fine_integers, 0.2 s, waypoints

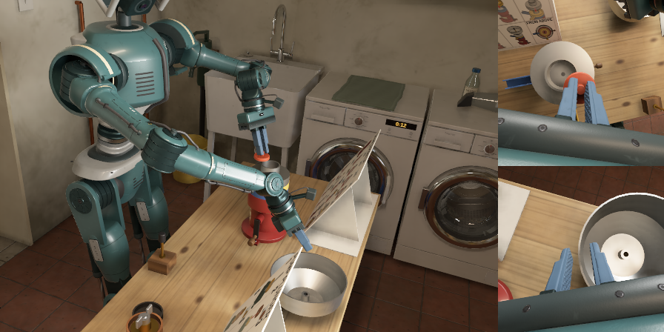R 643 -94 129, 54 17 -83, 46 -88 12, 26. L 443 71 294, 33 -15 -93, -41 -91 0, 12. Base. Camera 840 -1184 914, -29 84 -46, 93 36 7
64284,-9391,12935,-28776,-7630,-9174,2575,44322,7099,29367,29424,-6249,5575,1168,0,0,0

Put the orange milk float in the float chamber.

64283,-9394,12936,-28780,-7628,-9173,2575,46255,9120,28677,29522,-5990,5599,739,-13,2,3
